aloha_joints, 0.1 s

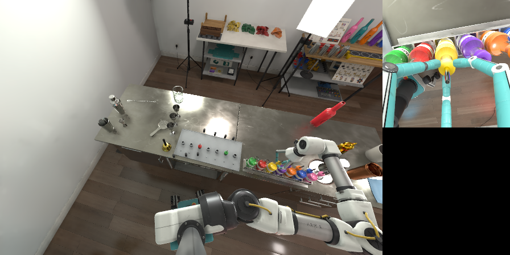R joints 85 119 -92 103 -89 83 -41, 208 -629 212, 0 0 -100, -91 -42 0, 23, tips 0 -17 198, 16 10 199, -15 9 199. Torso joints 550. Base. Camera 35 -27 1158, 49 -8 -87, -17 -98 -1
[1.482, 2.080, -1.613, 1.795, -1.560, 1.447, -0.724, 0.13, 0.000, -0.017, 0.198, 0.016, 0.010, 0.199, -0.015, 0.009, 0.199, 0.550, 0.000, 0.000, 0.000]

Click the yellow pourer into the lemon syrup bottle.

[1.481, 2.080, -1.604, 1.797, -1.559, 1.455, -0.721, 0.04, 0.000, 0.003, 0.192, -0.011, -0.006, 0.187, 0.010, -0.006, 0.188, 0.550, 0.000, 0.000, 0.000]
